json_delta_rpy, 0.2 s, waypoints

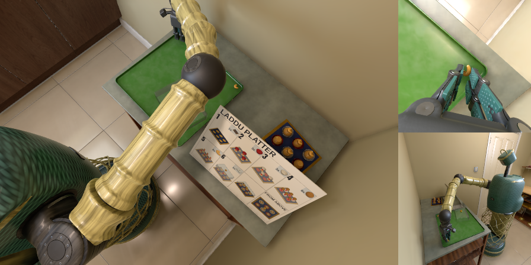R 875 130 47, 1 0 -100, 96 28 1, 16. Base. Camera 327 -379 930, 25 15 -96, 63 -78 4

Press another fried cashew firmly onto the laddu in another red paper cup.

{"arm": {"position": {"x": -2.9, "y": -28.1, "z": 40.0}, "grip": 0.09}}
